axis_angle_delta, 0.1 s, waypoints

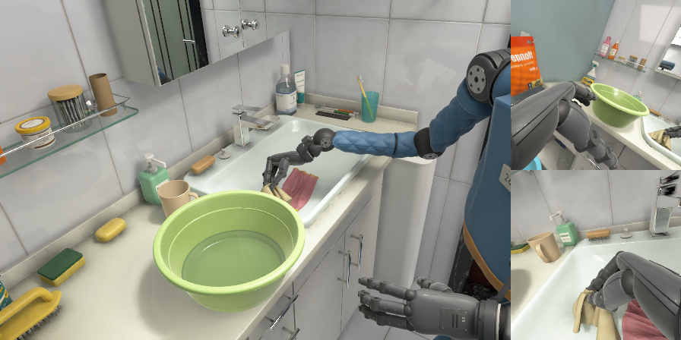R 536 -513 848, 57 48 -66, 65 -76 0, 0, tips 16 35 124, 24 50 125, 6 50 125, -12 43 119. L 403 50 979, 21 -87 -45, -97 -12 -23, 96, tips 17 13 122, 29 -106 124, 6 -107 125, -18 -107 121. Camera 669 493 1533, -8 -85 -53, -99 15 -8

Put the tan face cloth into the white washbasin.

right position: 0.2 0.1 -4.7; rotation: 0.75 -0.65 -0.14 1.2; thumb: 0.6 3.8 -1.8; index: -0.2 -2.2 -1.1; middle: 0.0 -1.2 -0.7; ring: 0.0 0.1 0.0
left position: 0.0 0.0 0.0; rotation: -0.82 -0.54 -0.17 0.1
